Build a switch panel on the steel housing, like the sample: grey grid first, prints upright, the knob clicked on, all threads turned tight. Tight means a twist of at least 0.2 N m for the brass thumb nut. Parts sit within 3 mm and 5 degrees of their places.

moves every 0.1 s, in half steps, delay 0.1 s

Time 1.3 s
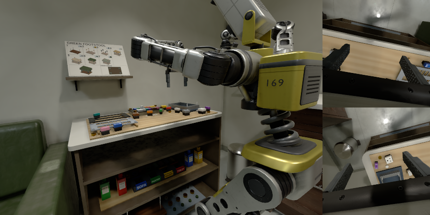C510 R608485500500600500412500452110e669438462 L522508462500600500412500452110e481465405

hold
L492496494500496500500
L477488486500492500500
L453498472500484500500
L426518454500474500500
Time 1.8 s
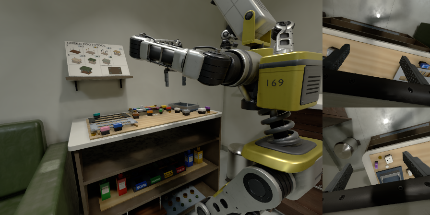C510 R608485500500600500412500452110e669438462 L519506461500600500414500449110e479464403

L407538442500466500500
L402548438500466500500
L404554439500466500500e465534406
L403554441500464500500
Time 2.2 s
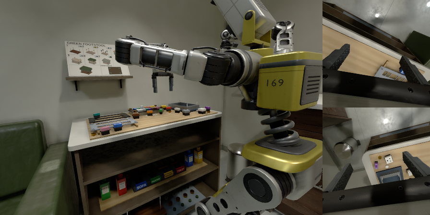C510 R608485500500600500412500452110e669438462 L499515448500600500429500429110e470471386

L403552441500464500500
L404554439497466501500
L407558442497468501500
L414562447500468500500
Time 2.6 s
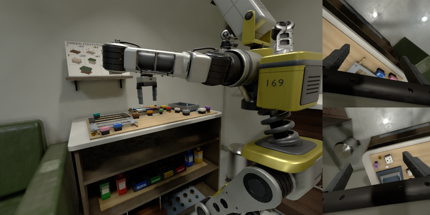C510 R608485500500600500412500452110e669438462 L479526435500600500450500413110e466479367

L434558460500476500500
L460548475499486502500
L481530488499494502500
L493512497
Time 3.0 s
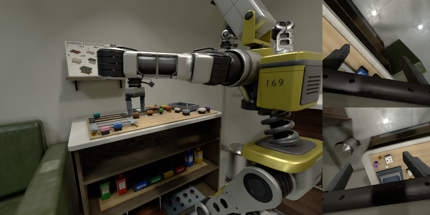C510 R608485500500600500412500452110e669438462 L466538428500600500464500407110e466485356

hold
L502500501500500500500
hold
hold
R504498502500502500500
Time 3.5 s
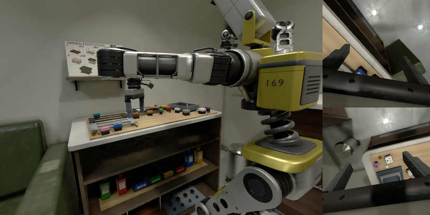C510 R608485500500600500412500452110e669438462 L466539427500600500464500407110e466486355

R507496503501506503500
R513494505502508505500
R519492508503512508500
R524490510505516509500
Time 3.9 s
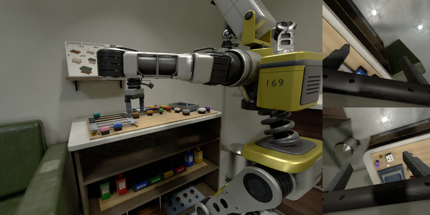C510 R610484501497600501410498456110e671438461 L466539427500600500464500407110e466486355

R528488511504518510500
R530488512504520512500
R533488514505524515500
R538488513506526518500
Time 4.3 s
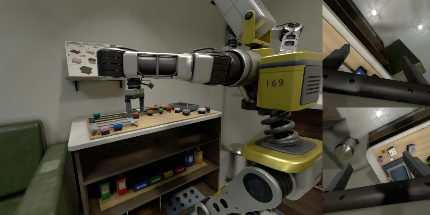C510 R616481503489599505405491470110e678442459 L466539427500600500464500407110e466486355

R540490512504528521500
R540492512502530522500e547536480
R538494513501530524500e544540481
R534496512500530526500e545550486
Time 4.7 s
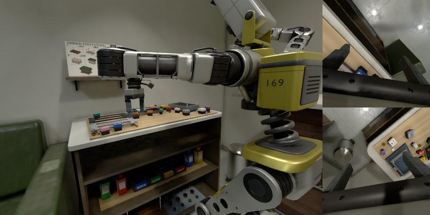C510 R625479506475596512403476491110e688449455 L466539427500600500464500407110e466486355

R531500513499530530500e543560490
R527504513496530531500
R519506512493528532500
R510510513493526534500
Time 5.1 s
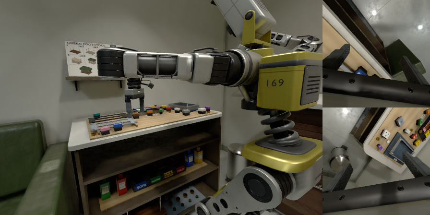C510 R631479509459590517410458510110e698462453 L466539427500600500464500407110e466486355

R498512514488526534500e519582512
R488516514484524534500e508578518
R476518516479524535500e499580530
R463520517476522533500e485582537
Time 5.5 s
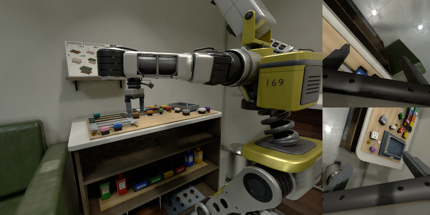C510 R631482512441578519428438530110e702480456 L466539427500600500464500407110e466486355

R448522516471520529500e471576549
R430522512466518525500e458570556
R412522509460516523500e444560562
R397522508454516518500e429550568
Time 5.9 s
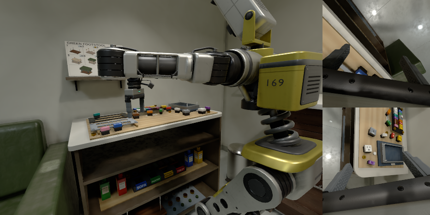C510 R617487515426566512451435558110e696496466 L466539427500600500464500407110e466486355

R384522502446518510500
R377526495443520502500
R379532489440524495500
R385536485438526488500
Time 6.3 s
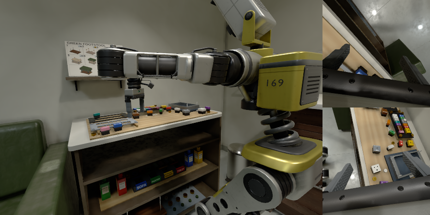C510 R592493515423564496464462585110e678505480 L466539427500600500464500407110e466486355

R390542483440530482500e417498539
R394548478443532476500e422494531
R401550472445534471500e423494525
R406552470450536469500e420490521
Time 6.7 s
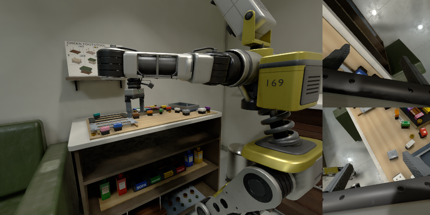C510 R568502510431571482483508598110e659505490 L466539427500600500464500407110e466486355

R412554468456538465500e422488516
R419554465461540463500e424484512
R426552463468542461500e426484506
R433550464475542462500e423480503
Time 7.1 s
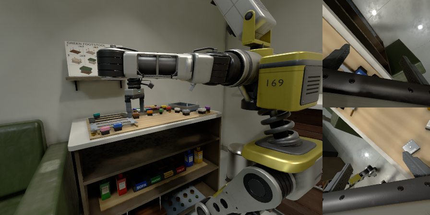C510 R549514503446581476517538591110e641502493 L466539427500600500464500407110e466486355

R439548464481544462500e429476499
R445546466487544464500e431478495
R450542469492544467500e432478492
R459540474497544466500e440474488
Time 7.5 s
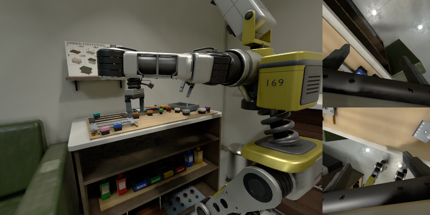C510 R538523496461590478551540576110e626498493 L466539427500600500464500407110e466486355

R463536479501544470500e441472486
R468534483506544474500e446474484 Le500502500
R473530487510542476500e449476483
R476524490513540479500e452476480 Le501496498
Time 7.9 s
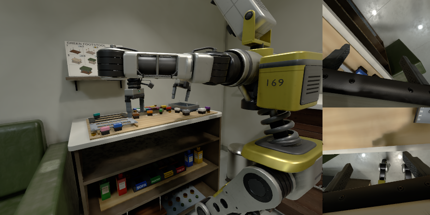C510 R529532491479597491583523551110e612492490 L466539427500600500464500407110e466486355

R479520493513538484500e458478481
R482516497514536486500e461478480
R486514498515534489500e463484480
R487512501516530492500e471486482
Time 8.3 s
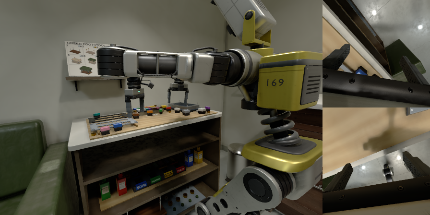C510 R524536490491599505596507527110e602487486 L466539427500600500464500407110e466485355

R488508502516526493500e471484482
R490506503515524495500e475486483
R492504503514520497500e482488486
R494502504512518498500
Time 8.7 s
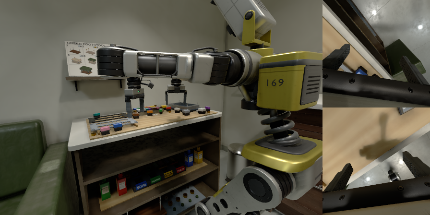C510 R522538490498598518600501508110e596484482 L466539427500600500464500407110e466485355

R494500504509514499500
R497500503509510499500
R497500501506508500500
hold
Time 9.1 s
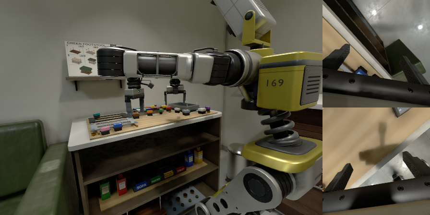C510 R521538491500597525600500499110e593483480 L466539427500600500464500407110e466485355

R499500502
hold
hold
hold
B500500503
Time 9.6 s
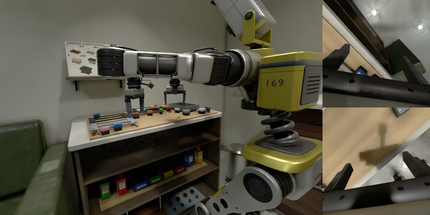C510 R521538491500597526600500497110e593483479 L466539427500600500464500407110e466485355

B500500512
B500500524
B500500537
R499500497 L499500497 B500500548
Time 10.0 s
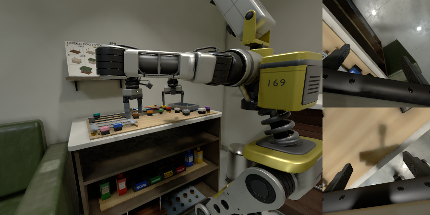C510 R516538488499597526600500502110e589483479 L464539421500600500469500405110e467485351

B500500558
R498500499 B500500566
R498500499 B500500572
L501500498 B500500575
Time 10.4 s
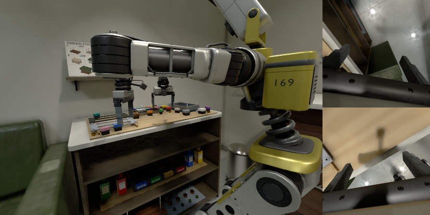C510 R498538471495597525598500520110e573483477 L459539397500600500487500401110e474485330

B500500576
B500500575
B500500571
B500500566
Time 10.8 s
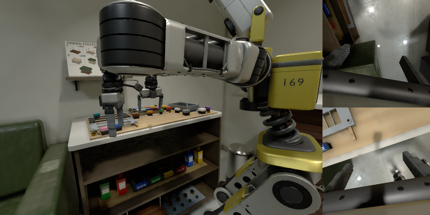C510 R482538450490597523592500540110e552483469 L459539369500600500507500400110e489485304

B500500559
B500500549
L499500502 B500500538
R501500503 B500500526
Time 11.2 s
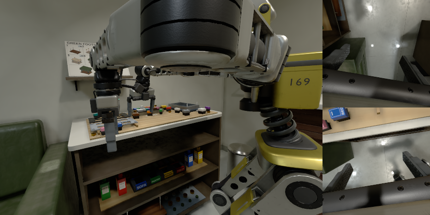C510 R471538427485597521582500557110e537483460 L464539343500600500526500403110e505485286

L499500502 B500500513
R500500504 L498500504 B504500503
B514500500
B527500500
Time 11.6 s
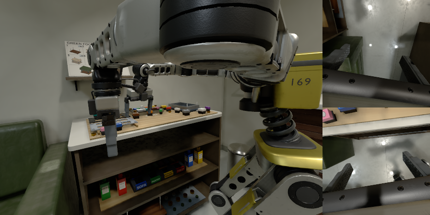C510 R469538424484597521580500559110e533483458 L465539339500600500529500404110e509485282

B540500500
B551500500
B558500500
B562500500
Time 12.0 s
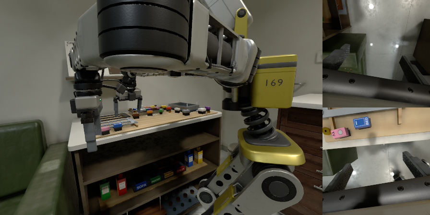C510 R455538430484597521580500559110e518483465 L451539346500600500529500404110e495485289

B562500500
B559500500
B552500500
B543500500
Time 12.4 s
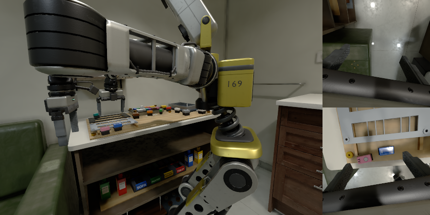C510 R427538442485597520580500559110e494483475 L423539358500600500529500404110e470485299

B532500500
B520500500
B507500498
B500500486
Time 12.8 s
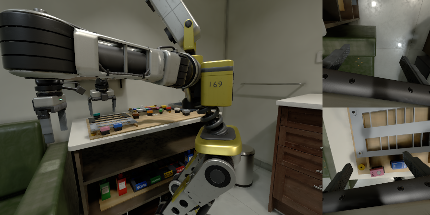C510 R416539447485597520580500559110e480483481 L412539363500600500529500404110e456485305

B498500470
B500500458
L498500504 B501500460
B501500473
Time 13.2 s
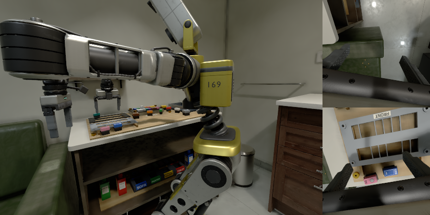C510 R420538456486597522585500553110e486483486 L410539372500600500522500402110e449485312

L501500498
L500500496
hold
L500500500
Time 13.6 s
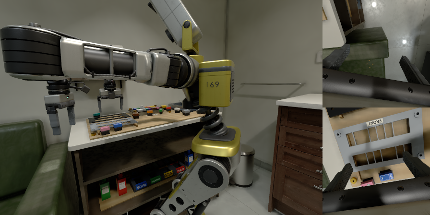C510 R422538461487597522587500549110e490483488 L408539378500600500517500402110e445485317

R500500500
hold
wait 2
R500512500500500500460
R500526500500500500460
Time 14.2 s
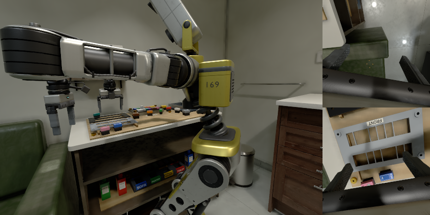C510 R422538461487597522587500549110e490483488 L408539379500600500517500402110e445485317

R499546502500500500460
R499558502500500500469
R499550502
R501534503
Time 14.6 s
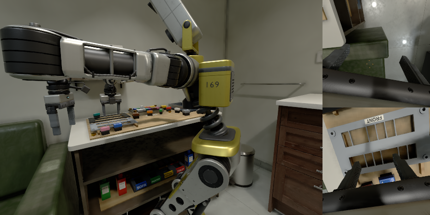C510 R422547462487597522587500549070e490487488 L408539379500600500517500402110e445485317

R500516500
R500506500
hold
hold
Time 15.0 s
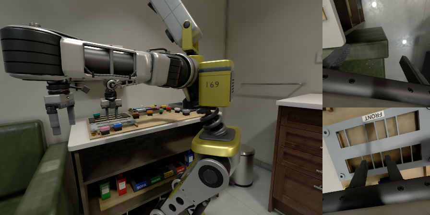C510 R422552462487597522587500549039e489490488 L408539379500600500517500402110e445485317

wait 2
R500508500
R500518500
R500528500
R500534500501502498500
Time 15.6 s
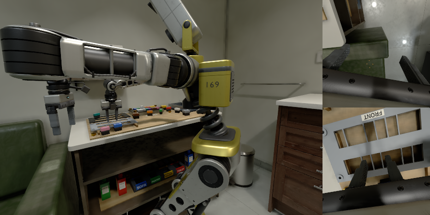C510 R422554462487597522587500549039e489491488 L408539379500600500517500402110e445485317

R500532500
R498524499
R500518500
R500512500
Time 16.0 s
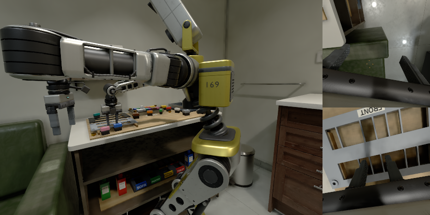C510 R422561462488597523588499548039e489494487 L408539379500600500517500402110e445485317

hold
hold
R500500500500500500461
hold
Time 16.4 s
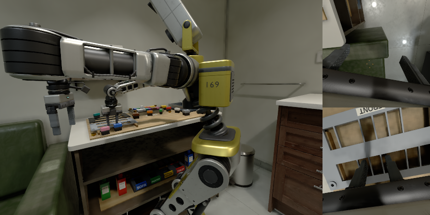C510 R422562462488597523588499548038e489495487 L408539379500600500517500402110e445485317

hold
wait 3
R500490500
R503476503
R515454515501504503500
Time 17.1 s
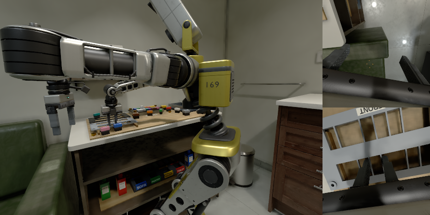C510 R422560462488597523588499548027e489495487 L408539379500600500517500402110e445485317

R531438530502510501500
R549440550500518500500
R562454564498524499500
R572472577501526498500
